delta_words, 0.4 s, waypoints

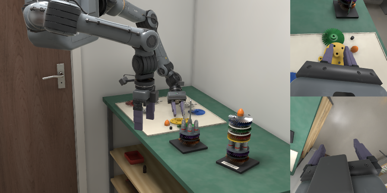R 0 584 1405, 0 100 0, -38 0 -92, 94. L 181 837 2121, 10 64 -76, -99 0 -14, 34. Base. Camera 893, 0 33 94, 100 0 0

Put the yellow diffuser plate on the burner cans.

R right 0 L down 23 away 2 tipnear 3 ccw 2 tipright 2 B500500500
